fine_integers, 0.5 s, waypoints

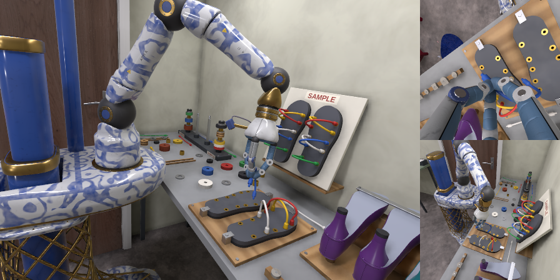R 352 -330 190, -23 -12 -97, 86 45 -26, 0, tips 0 -1 146, 7 5 149, -7 4 149. Base. Camera -59 -765 451, 50 82 -29, 86 -49 9
35194,-32977,19031,-15496,-25561,3323,0,0,-109,14632,655,459,14911,-700,443,14863,0,0,0

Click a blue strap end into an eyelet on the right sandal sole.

36981,-35230,17728,-9809,-29523,1485,6447,0,3388,11604,-3827,-2163,9643,3696,-2143,9794,-2,-8,1
